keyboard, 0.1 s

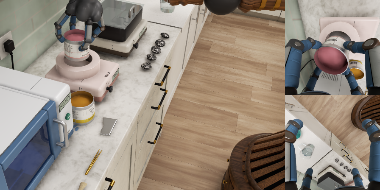R 467 480 1757, 0 100 0, -32 0 -95, 195, tips 0 -110 179, 109 0 179, 0 109 179, -109 0 179. L -203 654 1133, -27 96 5, 86 22 45, 90, tips 0 53 179, 53 0 179, 0 -57 179, -52 0 179. Camera 1711, 4 63 78, 100 -6 0

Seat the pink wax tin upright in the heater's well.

L> x15
